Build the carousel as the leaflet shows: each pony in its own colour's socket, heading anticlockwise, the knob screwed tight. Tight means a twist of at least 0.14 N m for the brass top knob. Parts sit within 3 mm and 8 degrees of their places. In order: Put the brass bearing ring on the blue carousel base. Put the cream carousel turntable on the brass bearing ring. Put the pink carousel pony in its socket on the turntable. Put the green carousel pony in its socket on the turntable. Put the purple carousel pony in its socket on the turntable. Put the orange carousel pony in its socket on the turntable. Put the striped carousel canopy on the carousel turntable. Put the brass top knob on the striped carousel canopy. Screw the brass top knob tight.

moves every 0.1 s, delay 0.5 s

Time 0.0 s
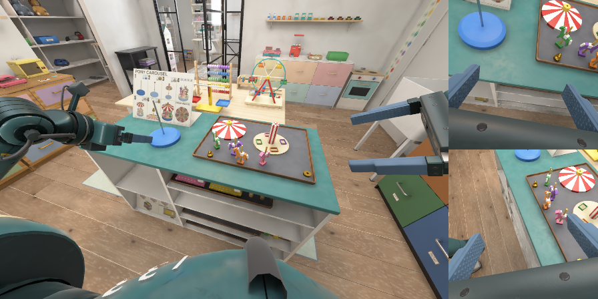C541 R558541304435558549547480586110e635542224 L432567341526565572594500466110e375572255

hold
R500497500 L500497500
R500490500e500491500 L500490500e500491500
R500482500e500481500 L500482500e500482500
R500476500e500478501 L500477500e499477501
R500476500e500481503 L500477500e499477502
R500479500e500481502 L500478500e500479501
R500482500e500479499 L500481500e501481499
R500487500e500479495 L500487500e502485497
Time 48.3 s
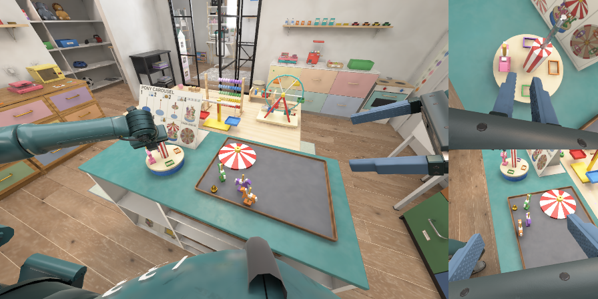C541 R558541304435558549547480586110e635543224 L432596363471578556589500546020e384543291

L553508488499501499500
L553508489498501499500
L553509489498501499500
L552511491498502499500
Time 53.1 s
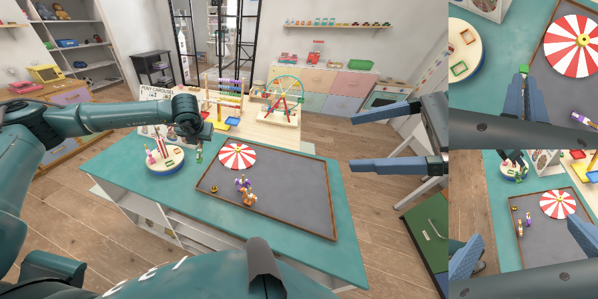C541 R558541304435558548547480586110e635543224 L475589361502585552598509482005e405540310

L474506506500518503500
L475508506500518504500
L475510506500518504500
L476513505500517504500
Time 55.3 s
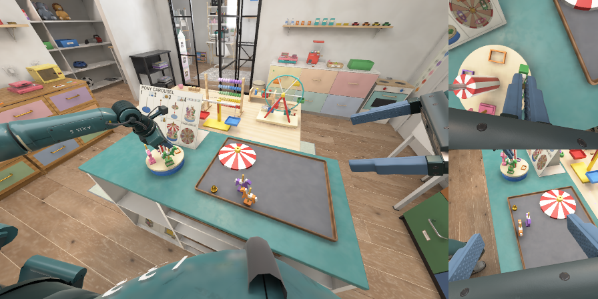C541 R558541304435558549547480586110e635543224 L443601368525588540556521420005e382543289

hold
L499500501499500497500
L497500501498500494500
L496500501498500494500
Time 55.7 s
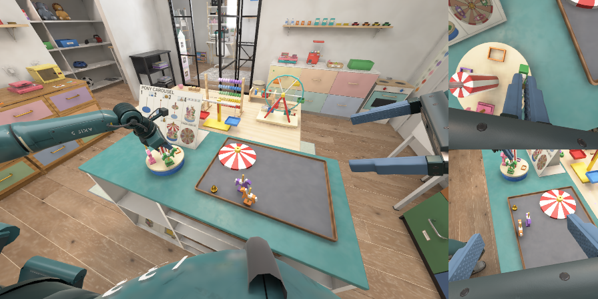C541 R558541304435558549547480586110e635543224 L443603368524589540557520420005e382543289

L496499501498500495500
L496500501498500495500
L496500502499500494500
L495500501499500495500
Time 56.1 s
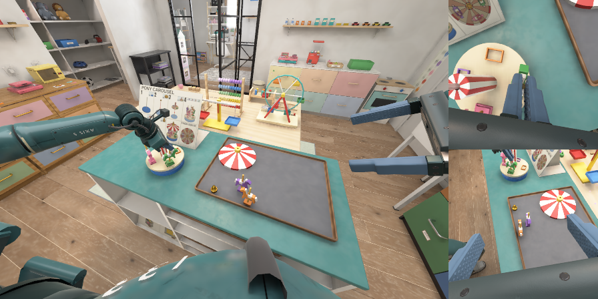C541 R558541304435558549547480586110e635542224 L444604368525588539557519420005e382544289

L495501501498500495500
L496501501498500495500
L496501502499500496500
L496500501499500496500
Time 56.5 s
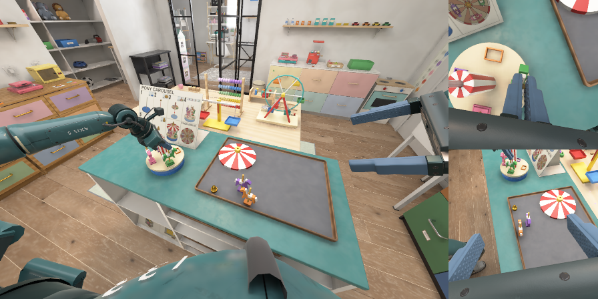C541 R558541304435558549547480586110e635543224 L442604368532587537559512420005e381544288

L495500501499500496500
L495501501499500496500
L497502501
L498503501
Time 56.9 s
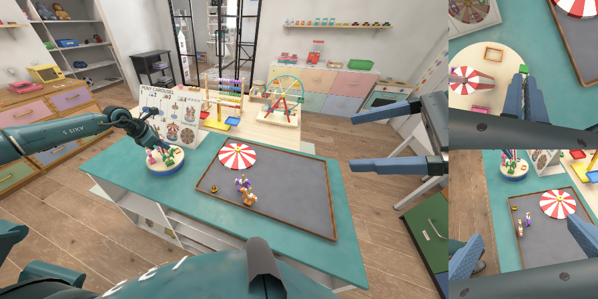C541 R558541304435558549547480586110e635542224 L440604369539585535560505420005e380545286

hold
L499502500
hold
hold
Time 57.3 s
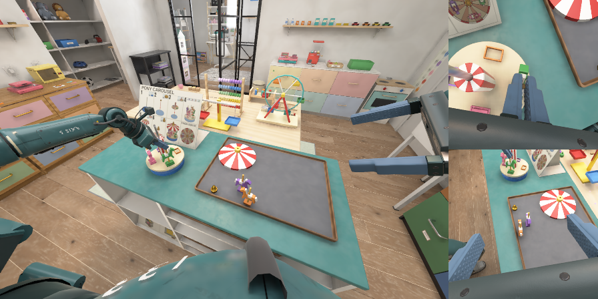C541 R558541304435558549547480586110e635542224 L438604369545583533560500420005e380545285

L501502501500497500500
L502502503500493500500
L504502505499489500500
L505502507499485500500e503496505
L506502508500483500500e503495505
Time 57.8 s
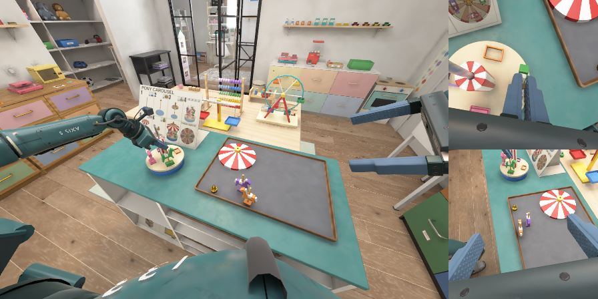C541 R558541304435558549547480586110e635543224 L438605370545583533560500420005e380546285

L506502508500482500500
L505502509500481500500
L505502509500481500500
L504502510500481500500
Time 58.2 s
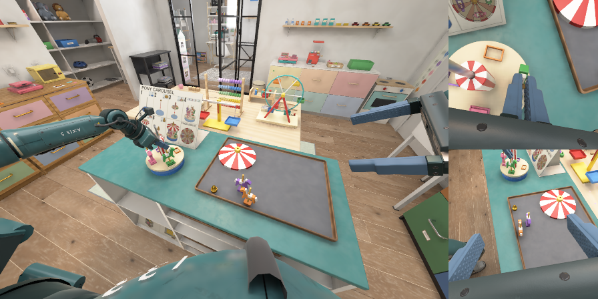C541 R558541304435558549547480586110e635543224 L439605371542583537567499426005e380546286

L503502510500481500500
L503502510500481500500
L502502510500480500500
L501502511500480500500
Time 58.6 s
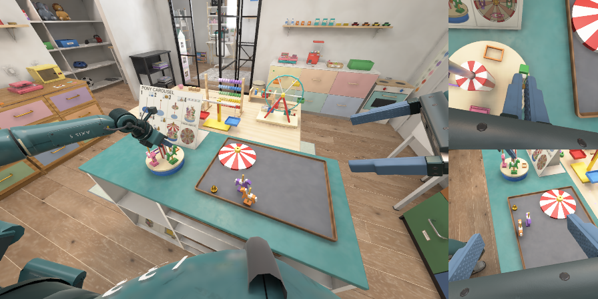C541 R558541304435558549547480586110e635543224 L441605374531583547584499446005e382544288

L500502511499481499500
L500502510499481499500
L499502510500481500500
L499502510500481500500e516500514
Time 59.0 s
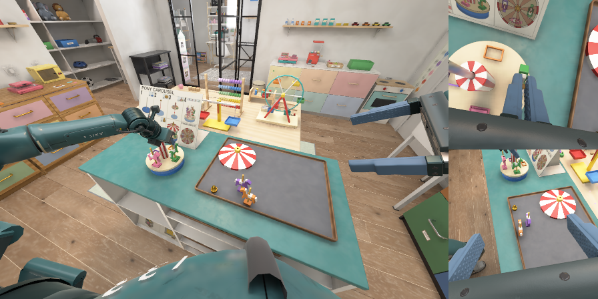C541 R558541304435558549547480586110e635543224 L442605378516583554596500471005e385545293

L498502510500481500500e517500514
L497502510500481500500e517499514
Re500503501 L496502509500481499500
L495502509500481499500
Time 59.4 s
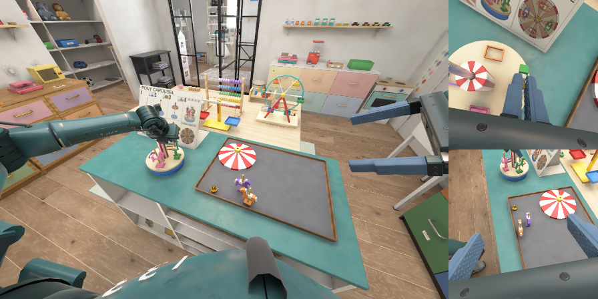C541 R558541304435558549547480586110e635543224 L443605383501583556600499500005e391546299

L495502509500481500500
L495502508500481500500
L494502508500481500500
L494502507500483499500
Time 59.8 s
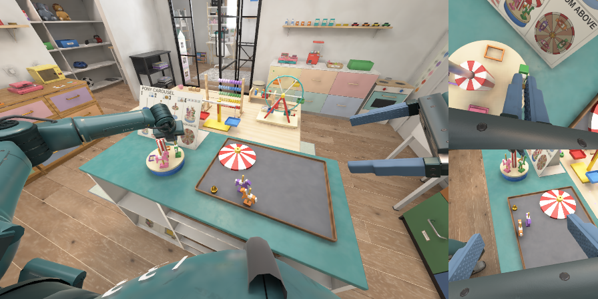C541 R558541304435558549547480586110e635543224 L442605387485583554596500528005e398546305

L494502505500486499500
L496502503500490500500
L497502502500493500500
L498502502500496500500
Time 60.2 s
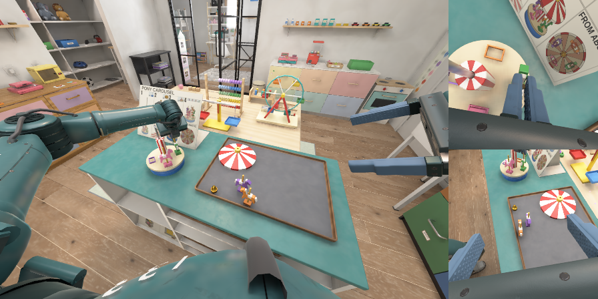C541 R558542304435558549547480586110e635543224 L439605391470583547584500554005e406546310

hold
L500502500500499500500
L500502500
hold
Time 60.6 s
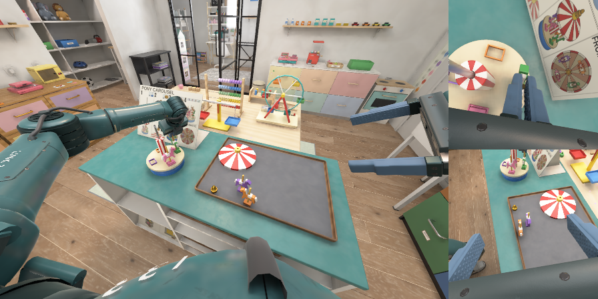C541 R558541304435558549547480586110e635543224 L437605393461583540571499570005e412547314

hold
hold
L500501500500501499515
hold
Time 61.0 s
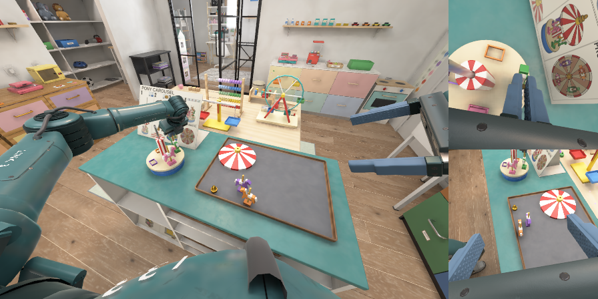C541 R558541304435558549547480586110e635543224 L436605394459583539568499573005e413547314

hold
hold
hold
hold
L503494497
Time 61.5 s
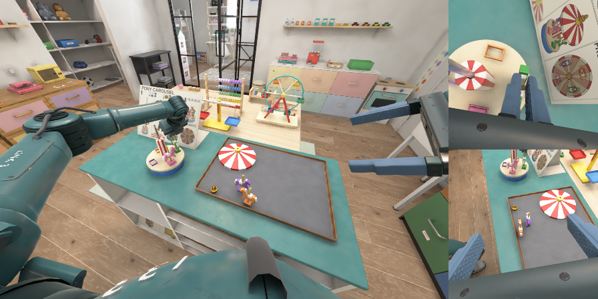C541 R558541304435558549547480586110e635543224 L436605394460583539568499573012e413547314

L507487493
L514481487500501500500
L521480482499503500500
L529485477499508500500
L534492474499513500500
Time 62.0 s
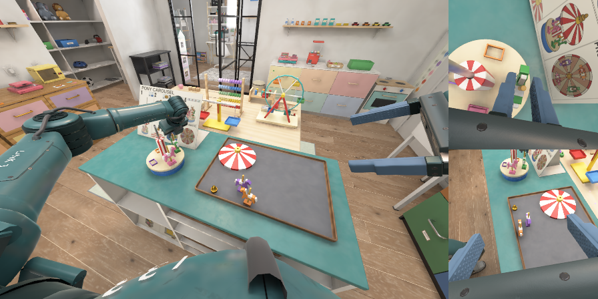C541 R558541304435558549547480586110e635543224 L436605394460583539569499573020e413547314

L534496474499517500500
L532499476499518500530
L532501477499518499500
L532503476499518499500
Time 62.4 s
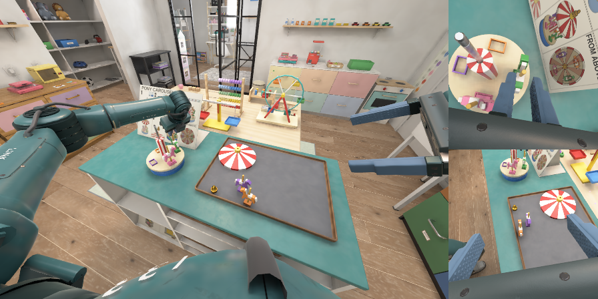C541 R558541304435558549547480586110e635543224 L442598388461583540570499571020e411544313

L532503476499518500500
L532504476499518500500
L533504476498518500500
L533504476498518500500
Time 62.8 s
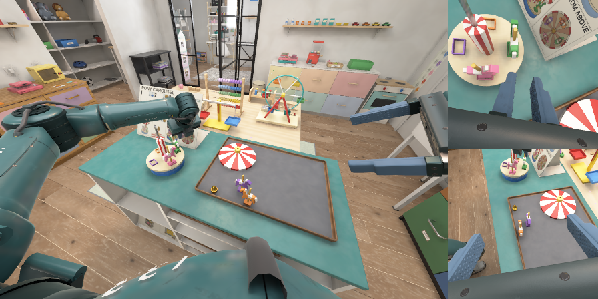C541 R558541304435558548547480586110e635543224 L457596377471583547585499553022e409543312

L533505476499518500500e508498504
L532505476499517500500e508499504
L532505476499518500500
L533506476499518500500
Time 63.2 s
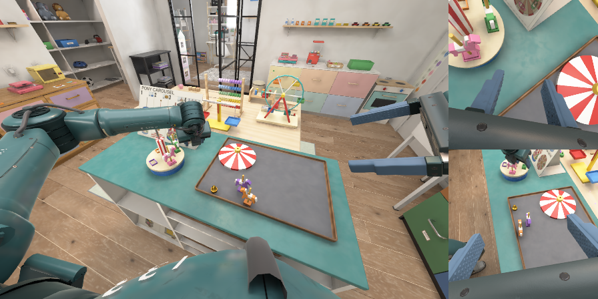C541 R558541304435558548547480586110e635543224 L471597367485584552596499528050e409544312

L533507476499518500500
L533507476499518500500
L533508477499518501500
L533510478499517501500e518504506
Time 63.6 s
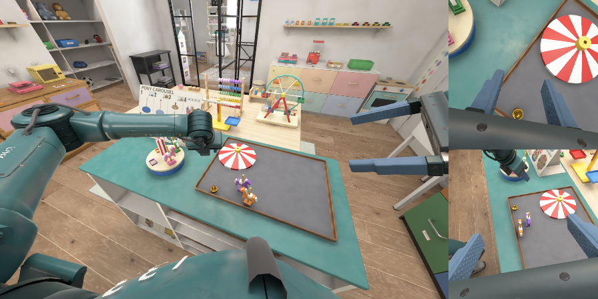C541 R558541304435558548547480586110e635543224 L485598356499585552600500502050e412544314

L533512481499514500500e521505506
L531514485499510500500e523505506
L523513492500506500500e519507504
L513511499500503500500e512505502
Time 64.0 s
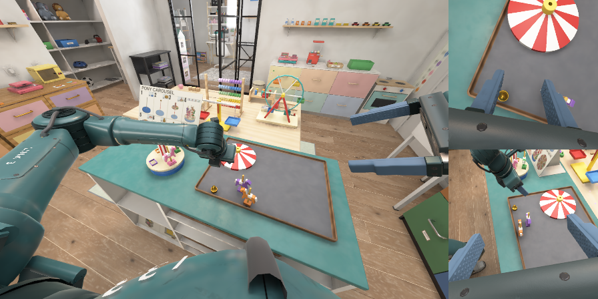C541 R558542304435558549547480586110e635543224 L499601346513586550597500475050e417546316

L505507501e505505500
L502503501e501502500
hold
hold
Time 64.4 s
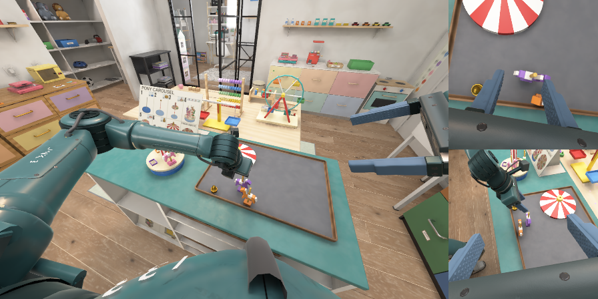C541 R558541304435558548547480586110e635543224 L513606338522587545589500455050e427548319

hold
hold
L501505503
L503511506500500500474
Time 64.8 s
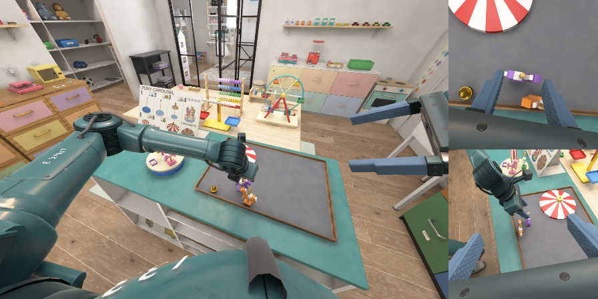C541 R558541304435558549547480586110e635543224 L517609337523587544588500453050e430550319

L504513507
L503511507
L502507505
L502504502
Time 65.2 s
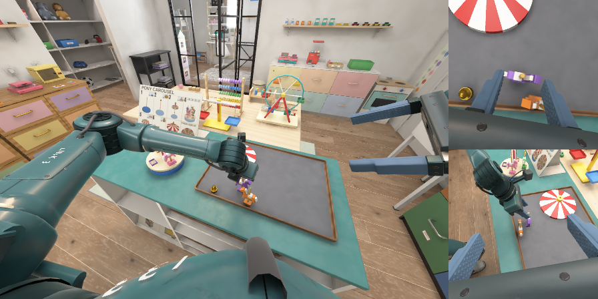C541 R558541304435558549547480586110e635543224 L517609338523587544588500453050e430550319

hold
L500500500
L500500500500500500476
hold
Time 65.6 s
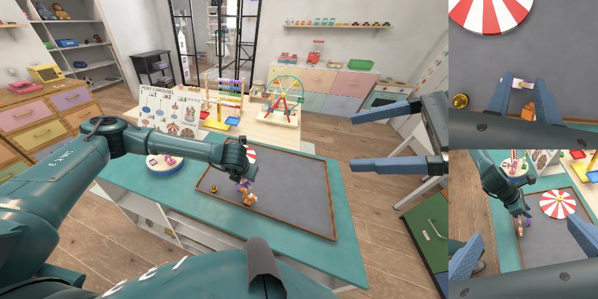C541 R558541304435558549547480586110e635543224 L518614340523587544588500453025e432552319

L500500500
hold
hold
hold
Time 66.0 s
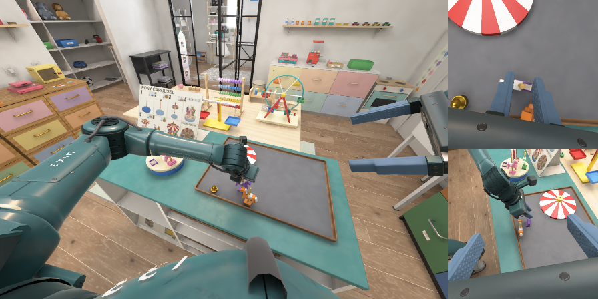C541 R558541304435558549547480586110e635543224 L519615341523587544588500453024e432553319

hold
hold
L500491500
L499481500
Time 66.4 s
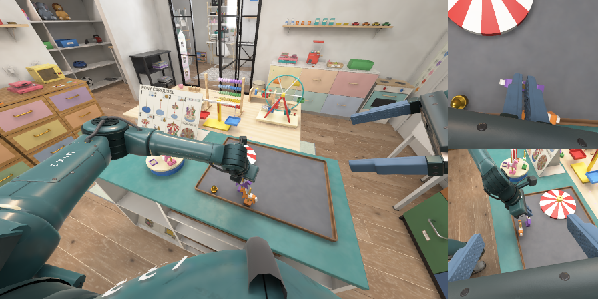C541 R558541304435558549547480586110e635543224 L519615341523587544588500453005e432553319

L496468501
L490459503501501499500
L479456506501503497500e471475495
L468459509501504496500
L461465511502505496500
L456471512502505496500
